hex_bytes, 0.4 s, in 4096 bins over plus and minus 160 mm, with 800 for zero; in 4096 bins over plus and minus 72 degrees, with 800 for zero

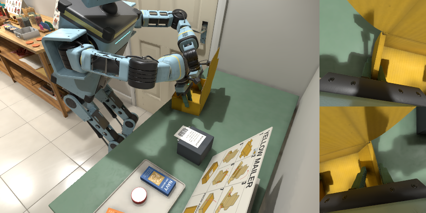R 147 653 828, 28 95 -15, -45 0 -89, 37. L 249 692 1028, 37 92 -16, -41 0 -91, 9. Base. Camera 715, 0 64 77, 100 0 0

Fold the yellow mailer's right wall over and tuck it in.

7D880E9608018817FDA9E800800800800800800FFF800800800
